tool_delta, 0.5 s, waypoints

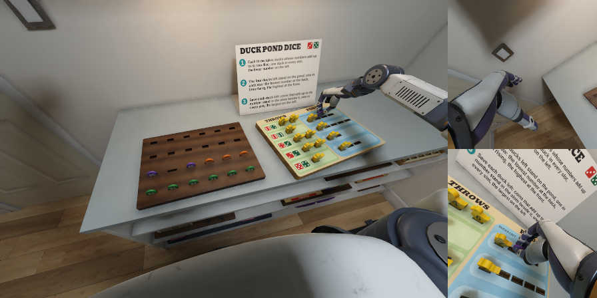R 441 418 555, 0 100 -1, -36 1 93, 1, tips 15 37 124, 23 54 125, 6 53 125, -11 43 56, -22 41 51. L -508 68 367, 0 100 0, 25 0 -97, 96, tips 15 12 123, 21 -106 124, 4 -106 125, -13 -107 122, -28 -104 102. Base. Head -15 51. Camera 1286, 0 78 63, 100 0 0

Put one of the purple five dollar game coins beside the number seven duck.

R501500506500500500499t500512496i499494498m500494497r500500500l500500500 L500500500 B500500500
